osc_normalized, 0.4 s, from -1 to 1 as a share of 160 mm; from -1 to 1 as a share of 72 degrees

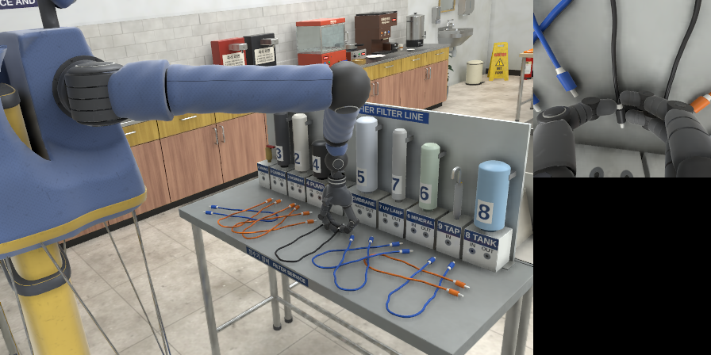R 788 -248 2, 0 1 -100, -20 98 1, 8, tips 0 -19 158, 15 6 160, -15 16 160. Camera -225 -1323 788, 52 77 -36, 81 -59 -8

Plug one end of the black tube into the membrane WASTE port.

[-0.001, -0.003, 0.016, 0.006, -0.003, -0.007, 1.00, 0.000, 0.059, -0.024, 0.000, -0.031, -0.022, 0.000, -0.042, -0.023]
